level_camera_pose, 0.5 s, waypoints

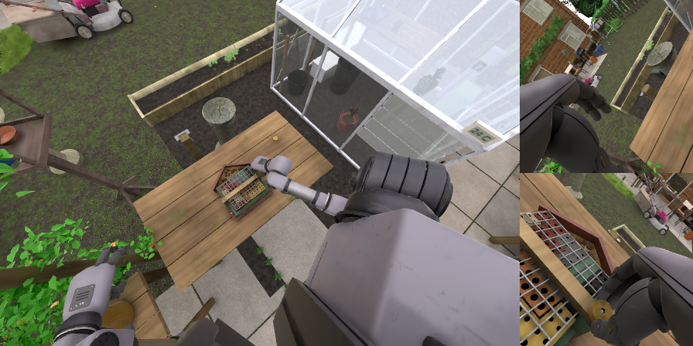R -8 837 325, 0 100 -1, -82 0 57, 21, tips 14 27 124, 22 64 125, 5 62 125, -11 40 59, -27 38 54. L -377 532 -71, -29 94 18, 18 24 -95, 72, tips 15 -4 124, 24 -90 126, 5 -90 125, -11 -40 66, -27 -38 59. Base. Head -60 69. Camera 954, 0 93 36, 100 0 0
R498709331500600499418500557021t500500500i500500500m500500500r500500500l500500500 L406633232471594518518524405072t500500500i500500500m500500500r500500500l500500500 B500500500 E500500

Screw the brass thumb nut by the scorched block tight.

R498709331500600500449499586006t504531488i499483494m500484492r500502497l500501498
